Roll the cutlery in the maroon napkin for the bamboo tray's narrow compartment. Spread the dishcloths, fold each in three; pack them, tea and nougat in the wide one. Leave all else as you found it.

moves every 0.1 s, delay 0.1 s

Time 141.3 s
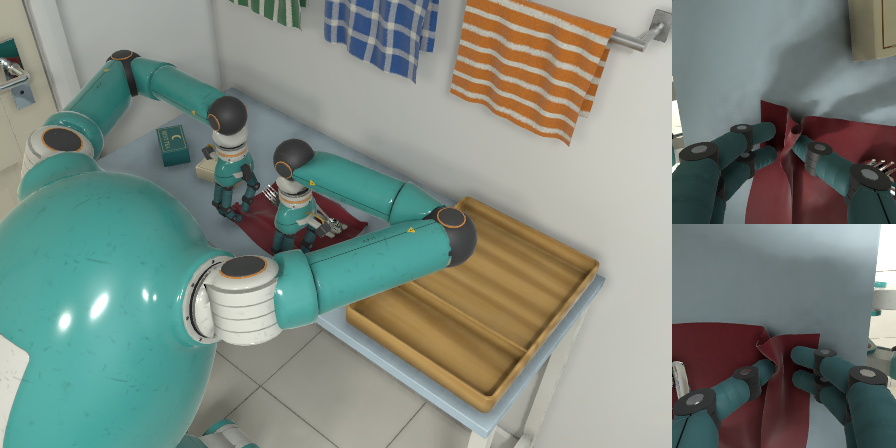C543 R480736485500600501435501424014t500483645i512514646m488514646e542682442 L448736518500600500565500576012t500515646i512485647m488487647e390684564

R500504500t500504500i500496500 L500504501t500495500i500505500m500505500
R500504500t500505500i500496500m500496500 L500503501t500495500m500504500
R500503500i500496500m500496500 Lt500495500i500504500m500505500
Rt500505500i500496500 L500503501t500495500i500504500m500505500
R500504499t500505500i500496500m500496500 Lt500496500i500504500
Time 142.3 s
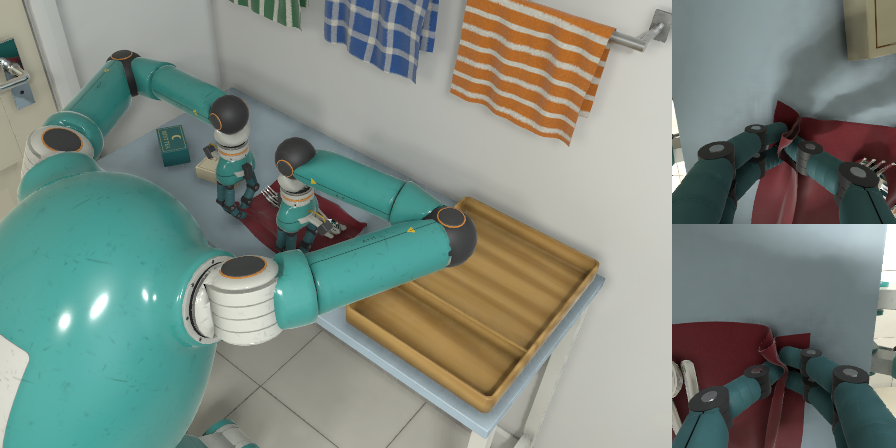C543 R481736486500600501435501424000t500491646i512504647m488505647e542682442 L449736519500600500565500576000t500508646i512495647m488495647e390684564

R501504499t500504498i500497499m500498499 Lt500492497i500503498m500505498
R501504500t500508496i500494497m500494497 Lt500489496i500506497m500507497
Rt500512495i500491496m500492496 L500503501t500490496
R501503500 L500503502
R501503500 L501504502
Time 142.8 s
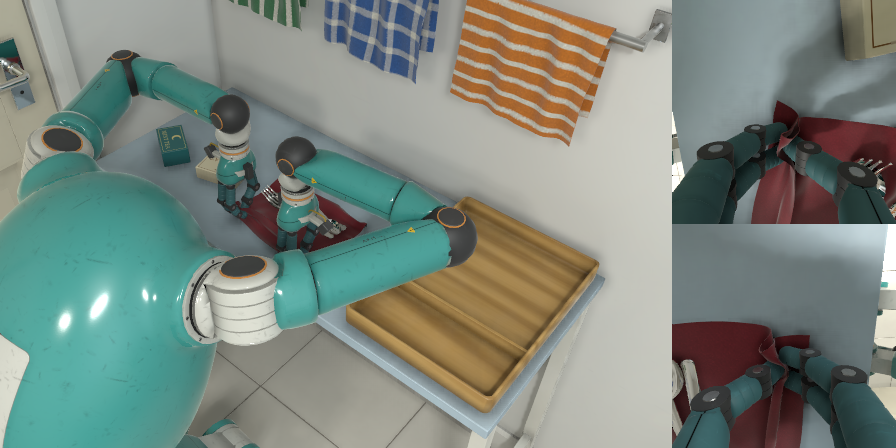C543 R481736486500600501435500424000t500492646i512504647m488505647e542682442 L449736519500600500565500576000t500507646i512495647m488495647e390684564

R502503501
R502504501
L501503502
R502504501
R502503501 L501504502
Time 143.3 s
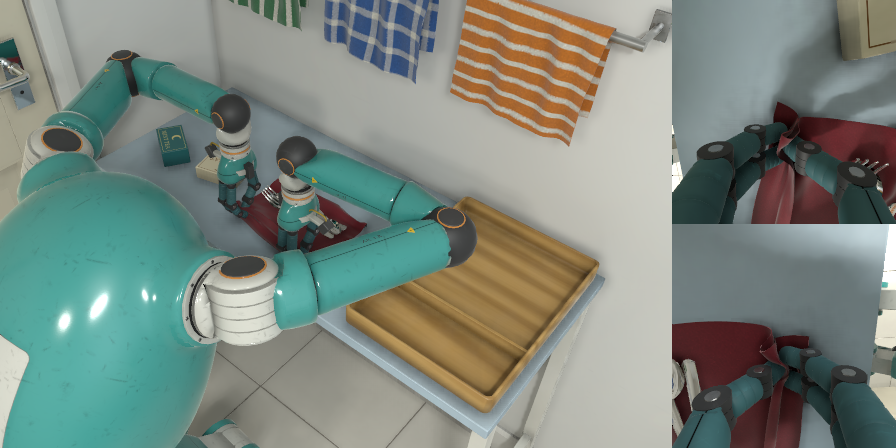C543 R481736487500600500435500424000t500493646i512504647m488505647e542682442 L450736520500600500565500576000t500507646i512495647m488495647e390684564

R502503501
R502504502
L501503502
R502503501
R503503501 L501504502
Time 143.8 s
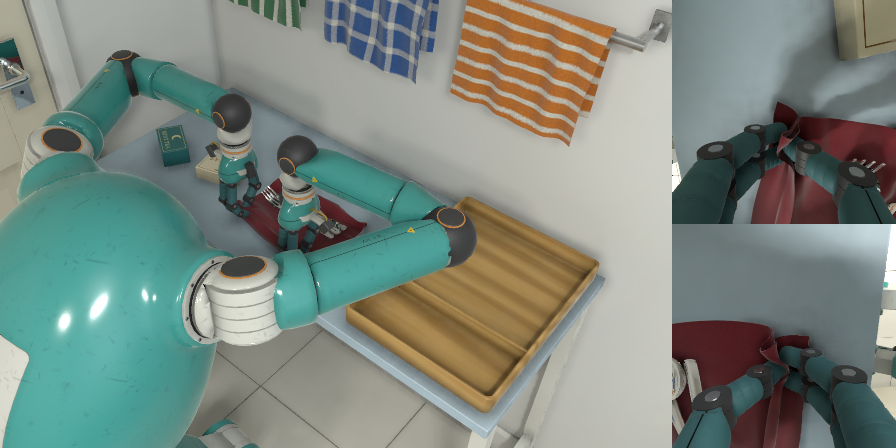C543 R482736487500600500435500424000t500493646i512504647m488505647e542682442 L450736520500600500565500576000t500507646i512495647m488495647e390684564

R503504502
L501503502
R502503501
R502503501 L501504502
R502503502
